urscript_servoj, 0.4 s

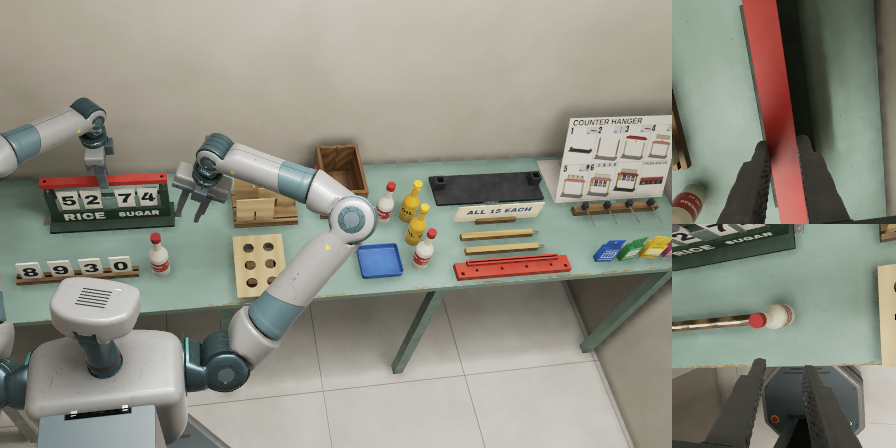R joints 147 46 -118 117 -46 73 -105, 465 -177 339, 7 28 -96, -25 -92 -29, 36. L joints 119 9 -124 68 -52 77 -44, 706 55 191, 0 0 -100, 100 0 0, 25. Torso joints 598. Base. Camera -519 -216 1699, 55 -20 -81, -16 -98 13
servoj([2.5697, 0.8101, -2.0583, 2.0440, -0.7951, 1.2721, -1.8344]) # right
rq_move(184) # right
servoj([2.0811, 0.1570, -2.1627, 1.1950, -0.9046, 1.3471, -0.7655]) # left
rq_move(205) # left
set_torso([0.598])
set_base([0.000, 0.000, 0.0000])

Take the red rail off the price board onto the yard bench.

servoj([2.5588, 0.7738, -2.0750, 2.0215, -0.8156, 1.2568, -1.7832]) # right
servoj([2.1084, 0.2015, -2.1665, 1.2828, -0.9139, 1.3248, -0.7363]) # left
rq_move(225) # left
